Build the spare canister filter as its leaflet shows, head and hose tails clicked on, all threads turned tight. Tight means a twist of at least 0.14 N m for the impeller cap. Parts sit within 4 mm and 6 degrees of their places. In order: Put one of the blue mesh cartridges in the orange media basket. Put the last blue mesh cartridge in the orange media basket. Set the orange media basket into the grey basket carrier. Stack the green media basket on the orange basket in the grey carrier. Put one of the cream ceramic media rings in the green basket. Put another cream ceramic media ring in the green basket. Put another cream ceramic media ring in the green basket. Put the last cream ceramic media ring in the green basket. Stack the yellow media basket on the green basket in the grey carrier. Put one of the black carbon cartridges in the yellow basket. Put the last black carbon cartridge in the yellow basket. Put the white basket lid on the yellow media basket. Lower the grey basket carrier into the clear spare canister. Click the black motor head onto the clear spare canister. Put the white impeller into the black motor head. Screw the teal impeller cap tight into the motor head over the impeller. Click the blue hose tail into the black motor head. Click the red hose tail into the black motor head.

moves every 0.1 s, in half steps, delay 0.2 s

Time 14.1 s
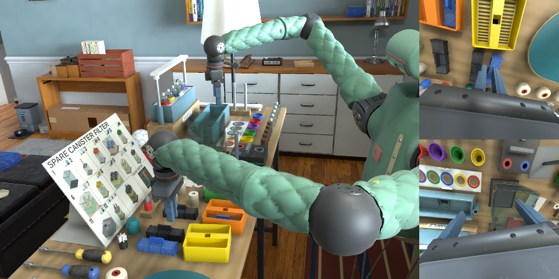C523 R502617636500600500508500400110e612557701 L465653476501600500474500404013e554594386

L493518493
L500510496500500502500
hold
L502500498
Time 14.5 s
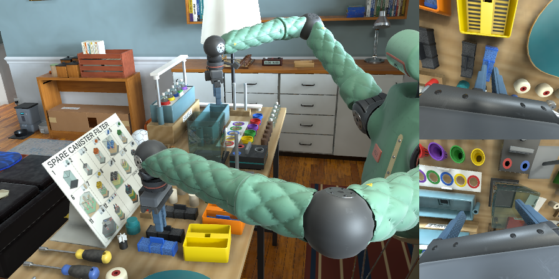C523 R502617636500600500508500400110e612557701 L459657473501600500474500404013e552596387

hold
hold
L502502498
hold
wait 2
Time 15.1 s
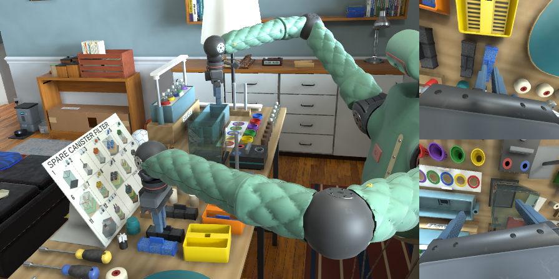C523 R502617636500600500508500400110e612557701 L459657473500600500474500404013e552596387

L492510501
L482520504
L479530506
L486534503
L494536499
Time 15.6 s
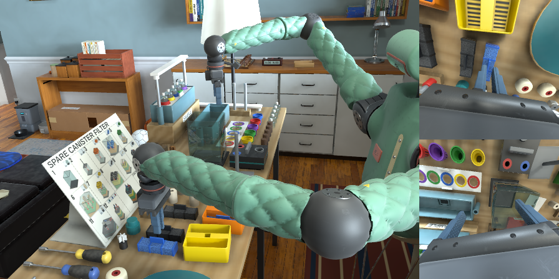C523 R502617637500600500508500400110e612557701 L456660474500600500474500404013e551598389

L500532498
L504524498500502502500
L502516498
L502508498
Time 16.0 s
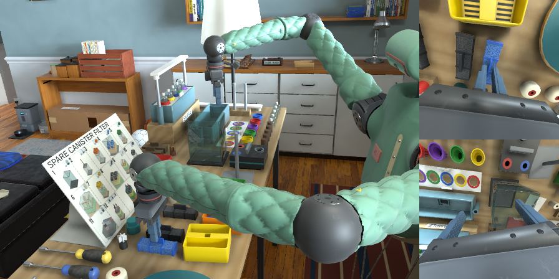C523 R502617636500600500508500400110e612557701 L454667474500600500474500404013e549601390

L502504498
hold
hold
hold
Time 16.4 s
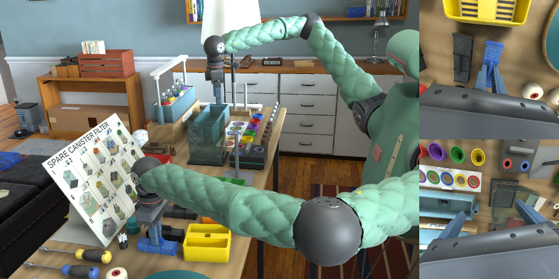C523 R502617637500600500508500400110e612557701 L454669474500600500473500404013e549602390

L502500498500500500487
hold
hold
hold
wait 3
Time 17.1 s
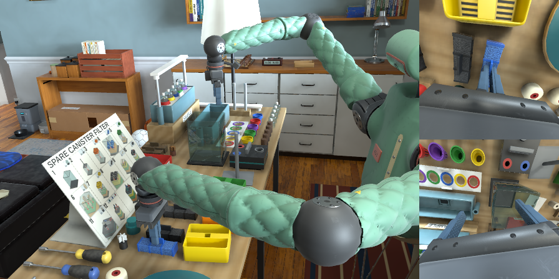C523 R502617637500600500508500400110e612557701 L454669474500600500473500404004e549602390

hold
L502492498
L502476498
L502454498
L504434498e497472514
L512424503e499464514
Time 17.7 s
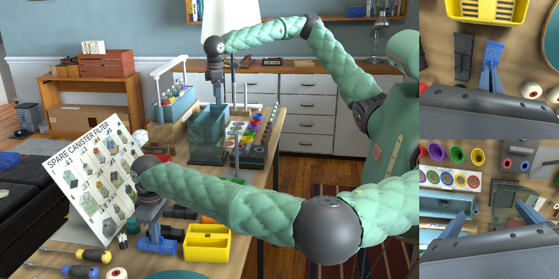C523 R502617636500600500508500400110e612557701 L454667474500600500473500404004e549601390

L523426514e499466514
L542436526e501470510
L563448540e503474506
L578464552e503476506
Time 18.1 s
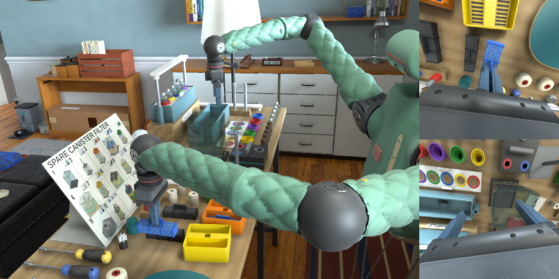C523 R502617637500600500508500400110e612557701 L456652476500600500473500404004e551594390

L581478554
L585488558
L587496558
L589504559e493492513
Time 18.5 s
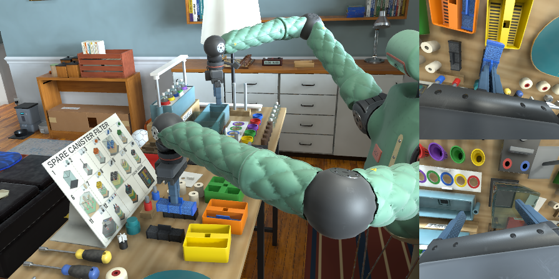C523 R502617637500600500508500400110e612557701 L471643486499600499473499404004e553588389

L585510556e491494515
L583516556e488494519
L576520551e486498521
L564524542e486502517
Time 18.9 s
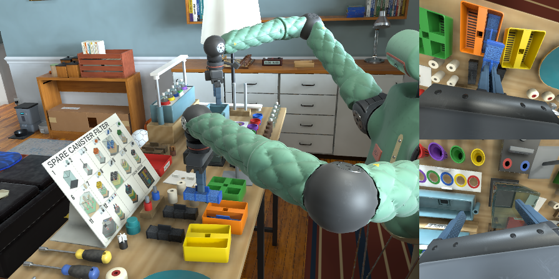C523 R502617637500600500508500400110e611557701 L490643499499600499473499404004e554585390

L551526533
L532524519
L519520510
L508512503
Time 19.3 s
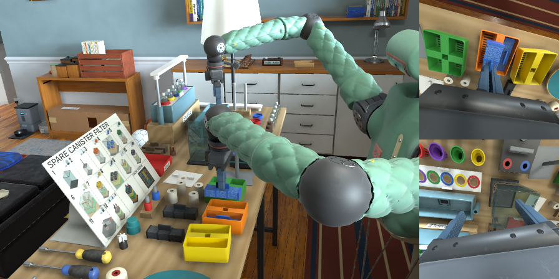C523 R502617637500600500508500400110e611557701 L503648509499600499473499404004e552585393

hold
L504502498
hold
hold
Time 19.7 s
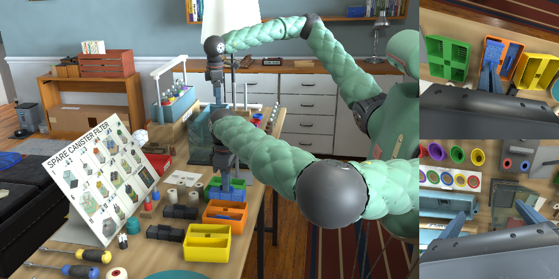C523 R502617636500600500508500400110e611557701 L505651511500600500473500404004e551586393

hold
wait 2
L502514498500498500500
L502528498
L500534498502498500500
